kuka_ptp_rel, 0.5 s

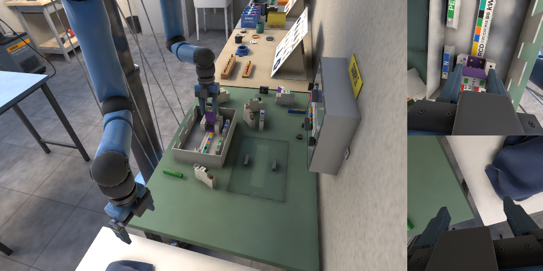R joints 48 11 96 0 -107 -48, 361 -528 132, 0 0 -100, 0 -100 0, 94. L joints -37 -14 119 6 -92 -43, 315 11 112, 11 -21 -97, -98 -17 -8, 43. Torso joints 832. Base. Camera 719 -727 738, -38 64 -67, 89 45 -8

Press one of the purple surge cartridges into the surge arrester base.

R: PTP_REL {A1 0.07, A2 -0.07, A3 0.14, A4 0.03, A5 -0.05, A6 -0.06}
L: PTP_REL {A1 0.13, A2 -0.44, A3 -1.28, A4 0.92, A5 1.14, A6 0.01}
L: GRIP(32.0)
